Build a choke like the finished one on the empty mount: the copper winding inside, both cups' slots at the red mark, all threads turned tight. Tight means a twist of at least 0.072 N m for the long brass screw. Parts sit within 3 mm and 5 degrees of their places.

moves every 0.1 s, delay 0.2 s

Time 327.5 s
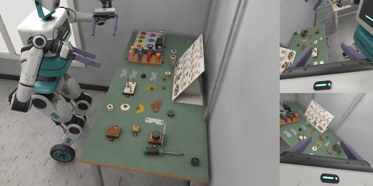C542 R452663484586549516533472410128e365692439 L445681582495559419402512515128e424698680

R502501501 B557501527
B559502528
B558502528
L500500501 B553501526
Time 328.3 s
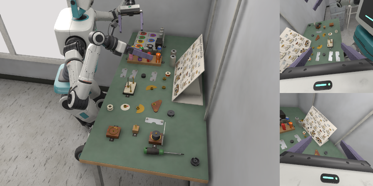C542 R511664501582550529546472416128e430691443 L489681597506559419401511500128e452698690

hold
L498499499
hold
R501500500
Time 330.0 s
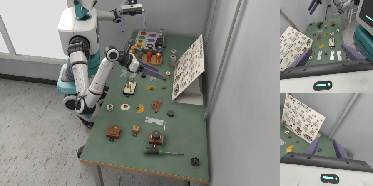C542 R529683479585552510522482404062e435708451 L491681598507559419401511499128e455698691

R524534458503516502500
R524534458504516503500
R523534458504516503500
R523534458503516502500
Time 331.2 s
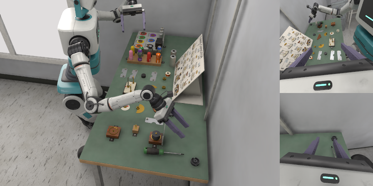C542 R559729424567565465457497410062e444714458 L491681598507559419401511499128e455698691

R519528461503514502500e532475504
R516523467502512501500e533479509
R511515478501509500500e526484510
R507508486501506500500e518488509
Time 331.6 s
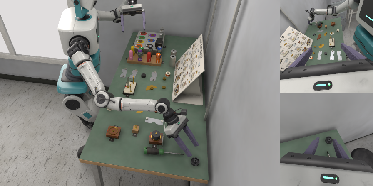C542 R568743407556570456439499421062e458706459 L491681598508559419401511499128e455698691

hold
hold
hold
R500499499
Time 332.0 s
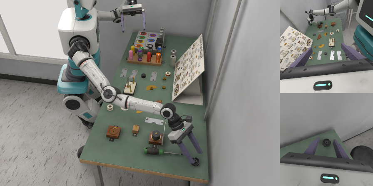C542 R571746402553571453433500425062e466700463 L491681598507559419401511499128e455698691

hold
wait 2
R501503498
R502507496
R503510496e506495503
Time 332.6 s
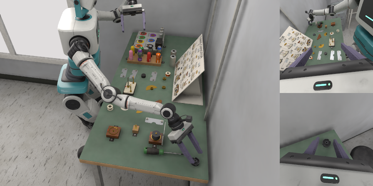C542 R571746402553571453433500425062e466700463 L491681598507559419401511499128e455698691

R502511495e505495503
R500510496e503497502
R500508499e501499501
R500504499
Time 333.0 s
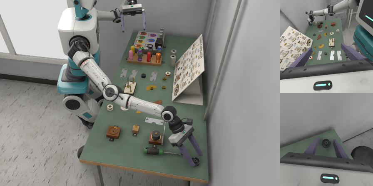C542 R572750400553571453433500425062e469699464 L491681598507559419401511499128e455698691

hold
hold
R500500501500500500475
hold
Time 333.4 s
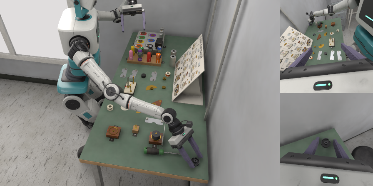C542 R572752400553571453433500425062e469698465 L491681598507559419401511499128e455698691

hold
hold
hold
hold
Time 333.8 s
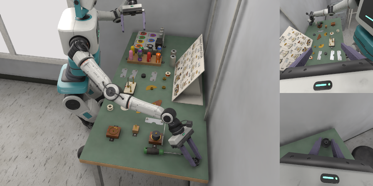C542 R572752400553571453433500425042e469699465 L491681598507559419401511499128e455698691

R500500499500500500494
hold
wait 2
R500494501
R499486500e494494492
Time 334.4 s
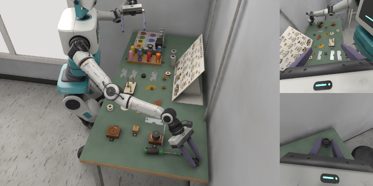C542 R572752400553571453433500425042e469698465 L491681598507559419401511499128e455698691

R493476494e488491486
R487469489e483490482
R481468485
R479470484
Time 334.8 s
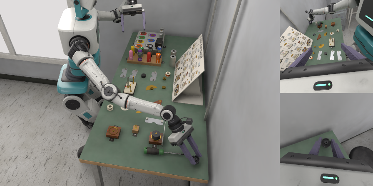C542 R570745398553571453433500426042e467696461 L491681598507559419401511499128e455698691

R484477487
R491486492
R496494496
hold
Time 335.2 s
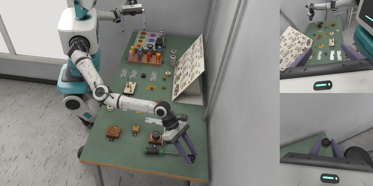C542 R562733392553571453434500425042e458692454 L491681598507559419401511499128e455698691

R500500500
hold
B499500499
B490500492
B475500479
R497498498 B461501466
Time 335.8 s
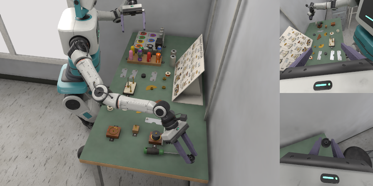C542 R562732392553571453433500425042e457692453 L491681598507559419401511499128e455698691

B451502458
R498499499 L499500499 B449502456
B455502461
B468501471
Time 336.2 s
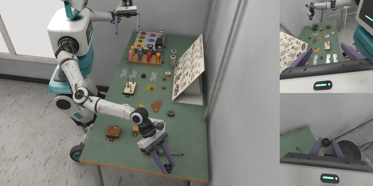C542 R529732376548571448427500432042e431692447 L478681588500559419401511509128e450698685

R503501502 B484501485
R504501502 L503501502
hold
hold
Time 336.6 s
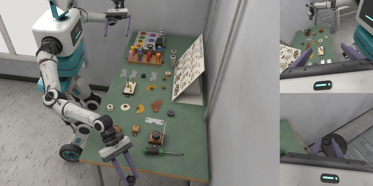C542 R494732364544571444421501439042e403692444 L463681580493559419402512517128e445698679

hold
hold
hold
R498499506500497500500
